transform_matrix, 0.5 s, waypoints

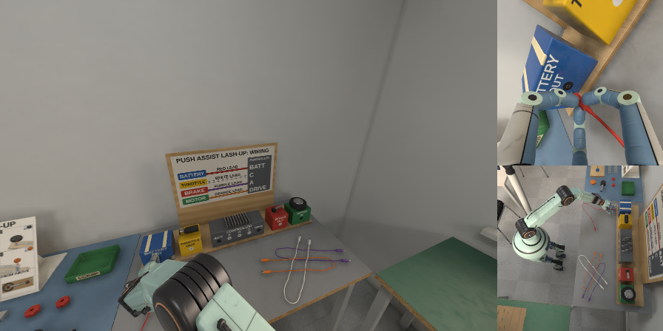R 658 389 51, 83 0 -56, -56 1 -83, 9, tips 0 -11 131, 12 5 132, -13 6 132. Base. Head -19 23. Camera 61 179 739, 87 -30 -39, -33 -94 0
matrix: -0.006 -0.561 0.828 0.658 -1.000 0.013 0.001 0.389 -0.011 -0.828 -0.561 0.051; gripper: 0.009; thumb: 0.000 -0.011 0.131; index: 0.012 0.005 0.132; middle: -0.013 0.006 0.132
base: 0.000 0.000 0.000
head: -0.337 0.404

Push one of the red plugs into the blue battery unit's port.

matrix: 0.002 -0.563 0.827 0.675 -1.000 0.002 0.004 0.390 -0.004 -0.827 -0.563 0.048; gripper: 0.000; thumb: 0.000 -0.010 0.130; index: -0.001 0.004 0.124; middle: -0.001 0.004 0.124
base: -0.001 0.000 0.001
head: -0.339 0.402
